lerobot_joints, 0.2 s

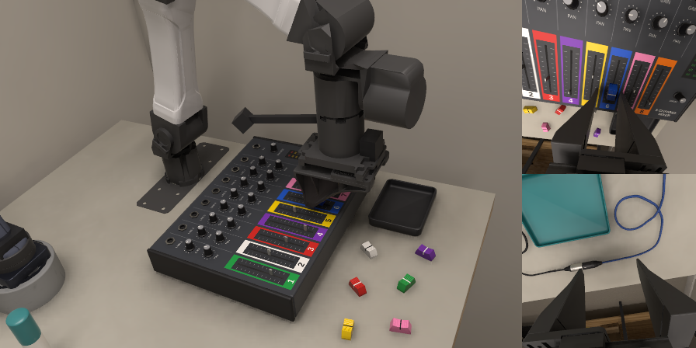R joints 0 26 71 84 88 -1, 399 -297 127, -2 4 -100, -2 100 4, 75. L joints 7 11 105 64 90 7, 332 259 64, 0 0 -100, 1 100 0, 30. Camera 585 -233 512, -46 67 -59, 87 48 -13
{"right_j1.pos": -0.3, "right_j2.pos": 26.4, "right_j3.pos": 70.7, "right_j4.pos": 84.1, "right_j5.pos": 88.0, "right_j6.pos": -1.4, "right_grip.pos": 100, "left_j1.pos": 7.3, "left_j2.pos": 11.5, "left_j3.pos": 105.0, "left_j4.pos": 63.6, "left_j5.pos": 89.9, "left_j6.pos": 7.0, "left_grip.pos": 40}

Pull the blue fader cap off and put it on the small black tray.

{"right_j1.pos": -0.3, "right_j2.pos": 26.4, "right_j3.pos": 70.7, "right_j4.pos": 84.1, "right_j5.pos": 88.0, "right_j6.pos": -1.4, "right_grip.pos": 100, "left_j1.pos": 7.3, "left_j2.pos": 11.7, "left_j3.pos": 105.5, "left_j4.pos": 62.9, "left_j5.pos": 89.9, "left_j6.pos": 7.0, "left_grip.pos": 40}
